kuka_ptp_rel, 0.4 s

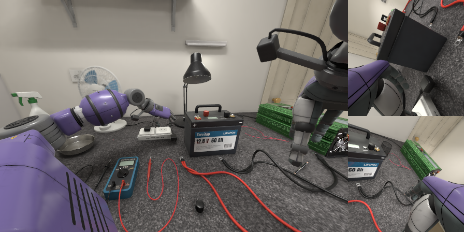R joints 136 12 -62 100 69 -115 78, 482 38 230, 0 0 -100, 100 0 0, 96, tips 15 -12 123, 21 106 124, 4 106 125, -13 107 122. L joints -40 89 86 95 95 -53 -47, 533 504 105, 38 35 -85, -76 65 -8, 49, tips 15 -15 124, 21 -79 125, 4 -79 125, -12 -79 122. Torso joints 338. Base. Head 46 20. Camera 176 67 359, 66 67 -34, 72 -70 0

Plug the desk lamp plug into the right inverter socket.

R: PTP_REL {A1 0.02, A2 -0.01, A3 0.02, A4 0.05, A5 0.02, A6 -0.04, A7 0.05}
L: PTP_REL {A1 -1.16, A2 1.32, A3 -2.62, A4 2.61, A5 -1.62, A6 5.33, A7 3.48}
